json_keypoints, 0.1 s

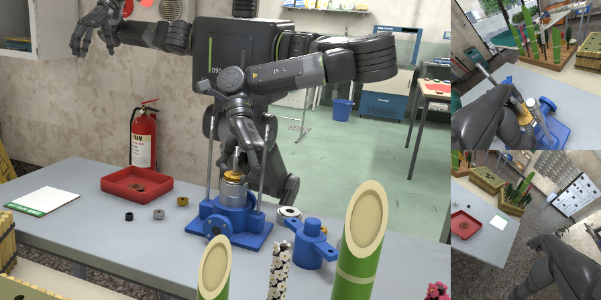R 291 -340 323, 0 0 -100, 100 0 0, 96, tips 15 -12 123, 21 106 124, 4 106 125, -13 107 122, -28 104 102. L 468 245 124, 29 -11 -95, -36 -93 0, 31, tips 16 -16 108, 16 -77 108, 6 -45 63, -10 -43 56, -22 -41 51. Base. Camera 1184 612 455, -83 -45 -31, -50 86 7
{"right": {"points": [291.2, -340.0, 443.0, 233.3, -339.9, 323.0, 349.3, -339.8, 323.0], "thumb": [15.0, -12.1, 123.1], "index": [21.1, 105.6, 124.2], "middle": [4.0, 106.3, 125.3], "ring": [-12.5, 106.7, 121.6], "little": [-28.1, 104.4, 102.2]}, "left": {"points": [433.6, 258.5, 238.0, 459.1, 221.4, 124.0, 477.3, 268.6, 123.9], "thumb": [16.1, -15.8, 107.5], "index": [16.2, -77.4, 107.8], "middle": [6.0, -45.5, 62.8], "ring": [-9.9, -43.0, 56.0], "little": [-21.6, -41.2, 51.3]}, "base": [0.0, 0.0, 0.000]}

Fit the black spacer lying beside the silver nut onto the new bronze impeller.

{"right": {"points": [291.3, -339.8, 443.1, 233.3, -339.6, 323.1, 349.3, -339.6, 323.1], "thumb": [14.9, -12.0, 123.1]}, "left": {"points": [433.5, 258.6, 240.8, 459.2, 222.0, 126.7, 477.0, 268.4, 126.6], "thumb": [16.6, -16.4, 107.6], "index": [16.2, -77.5, 107.8], "middle": [6.0, -43.4, 70.1], "ring": [-9.9, -41.3, 61.3], "little": [-21.6, -39.6, 56.0]}, "base": [0.0, 0.1, 0.000]}
